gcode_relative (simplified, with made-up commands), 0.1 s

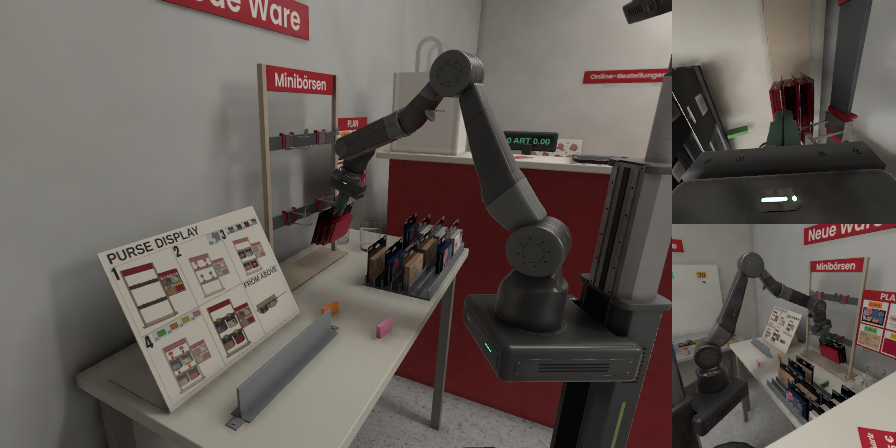R 501 -424 198, 28 -16 -95, 82 -47 33, 1. Base. Camera 534 813 524, -2 -96 -29, -100 2 1

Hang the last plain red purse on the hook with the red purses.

G91 G1 X3.8 Y-1.8 Z-1.9 A0.0 B0.0 C0.0 S0.1
